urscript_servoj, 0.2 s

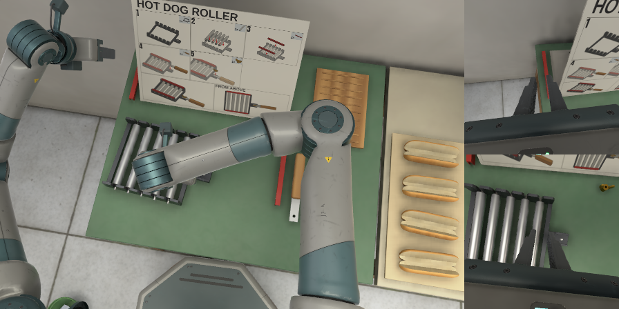R joints 84 3 -95 118 -114 98 122, 472 80 908, 32 -4 -95, -13 -99 0, 26. L joints 54 40 -29 106 -125 101 38, 706 302 1014, 47 -16 -87, -2 -99 17, 23. Torso joints 703. Base. Camera 208 -88 1911, 29 4 -96, 13 -99 -1
servoj([1.4734, 0.0535, -1.6665, 2.0541, -1.9883, 1.7048, 2.1241]) # right
rq_move(203) # right
servoj([0.9356, 0.6906, -0.4977, 1.8418, -2.1749, 1.7635, 0.6708]) # left
rq_move(209) # left
set_torso([0.703])
set_base([0.000, 0.000, 0.0000])

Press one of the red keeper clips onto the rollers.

servoj([1.5232, 0.2034, -1.6490, 2.1824, -1.9509, 1.6899, 2.0743]) # right
rq_move(191) # right
servoj([0.9439, 0.6891, -0.4976, 1.8410, -2.1717, 1.7710, 0.6725]) # left
set_torso([0.699])
set_base([0.000, 0.000, 0.0004])
